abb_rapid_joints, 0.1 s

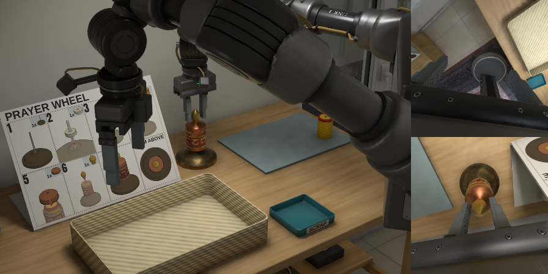R joints 92 32 -117 39 -75 21 -35, 640 -477 142, 0 0 -100, 71 71 0, 36. L joints 134 26 -124 86 -83 40 140, 552 283 434, 0 0 -100, 0 -100 0, 110. Torso joints 761. Base. Camera 188 1190 982, 22 -86 -47, -97 -24 -1
T_ROB_R: MoveAbsJ [92.2,32.2,-116.5,39.5,-74.6,20.7,-35.5], vmax, fine, tool0;
T_ROB_R: g_MoveTo 35.8;
T_ROB_L: MoveAbsJ [134.3,25.8,-123.7,85.6,-82.9,39.7,140.3], vmax, fine, tool0;
T_ROB_L: g_MoveTo 110.0;
Set_torso [760.7];
Set_base [0.0,0.0,0.0];

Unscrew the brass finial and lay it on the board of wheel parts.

T_ROB_R: MoveAbsJ [91.9,31.2,-116.1,37.1,-76.1,20.8,-6.7], vmax, fine, tool0;
T_ROB_L: MoveAbsJ [134.6,25.5,-123.9,84.9,-83.2,40.2,139.7], vmax, fine, tool0;
Set_torso [756.5];
